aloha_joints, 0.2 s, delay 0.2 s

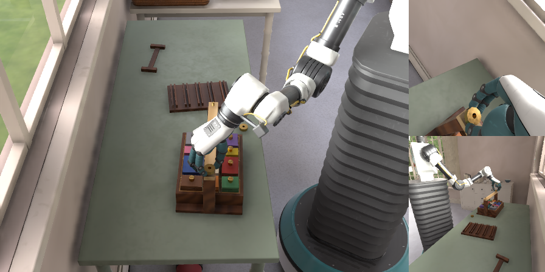R joints 29 10 84 -11 -82 33, 570 -357 183, 0 1 -100, 80 -59 -1, 21, tips 14 28 124, 24 64 125, 6 64 125, -9 41 57, -21 41 52. Torso joints 427. Base. Camera 1230 3 1030, -62 -35 -70, -49 87 0
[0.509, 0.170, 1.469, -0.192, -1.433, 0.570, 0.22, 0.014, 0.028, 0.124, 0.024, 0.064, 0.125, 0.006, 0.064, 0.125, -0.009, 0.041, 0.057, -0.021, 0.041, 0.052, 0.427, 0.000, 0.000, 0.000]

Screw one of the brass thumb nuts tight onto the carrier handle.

[0.752, 0.038, 1.008, -0.622, -1.699, 1.431, 0.07, 0.016, 0.040, 0.122, 0.023, 0.059, 0.124, 0.006, 0.058, 0.123, -0.011, 0.042, 0.056, -0.021, 0.041, 0.052, 0.427, 0.000, 0.000, 0.000]
